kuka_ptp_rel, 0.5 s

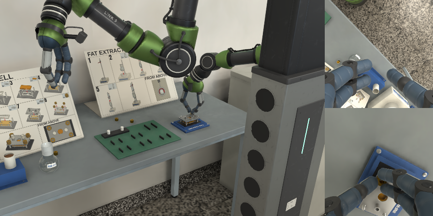R joints -23 -11 85 10 -35 164, 403 -72 55, 0 -1 -100, -84 -54 0, 1, tips 0 -10 145, 12 7 145, -12 8 147. L joints 62 1 128 -39 -108 -129, 190 568 370, 0 0 -100, -67 74 0, 19, tips 0 19 146, 12 -17 146, -12 -17 146. Torso joints 803. Base. Camera -678 854 681, 75 -53 -40, -57 -82 2

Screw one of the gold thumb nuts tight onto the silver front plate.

R: PTP_REL {A1 2.60, A2 0.17, A3 1.27, A4 12.48, A5 -5.54, A6 -20.15}
R: GRIP(8.4)
R: SET_thumb({thumb_x 0.0, thumb_y -10.1, thumb_z 3.0})
R: SET_index({index_x 0.0, index_y 6.2, index_z 1.2})
R: SET_middle({middle_x 0.0, middle_y 9.8, middle_z 3.2})
L: GRIP(19.7)
